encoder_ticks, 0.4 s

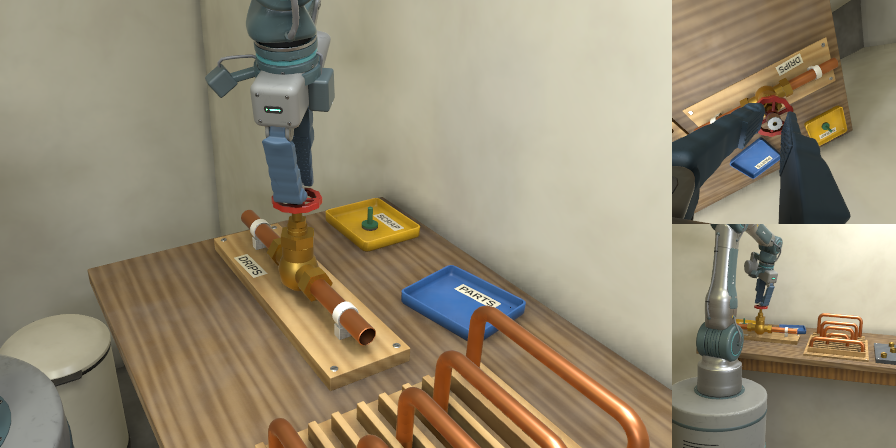R joints 11 1 111 13 62 25, 469 -36 161, 14 17 -97, 65 73 22, 26. Torso joints 38. Camera 164 -662 458, 44 77 -46, 87 -49 0
2175,2062,3312,2195,2754,2332,26,38

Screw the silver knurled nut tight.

2173,2129,3232,2175,2908,1700,26,38
